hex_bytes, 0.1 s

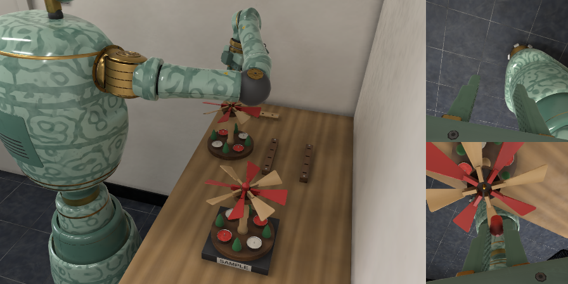R 51 576 1105, -24 96 -12, 43 -1 -90, 17. L -697 832 1257, 0 100 0, 97 0 -25, 44. Base. Camera 1631, 0 59 81, 100 0 0

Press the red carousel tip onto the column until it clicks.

86B7DD88E8018067F0FEE8008008008008008009A5800800800
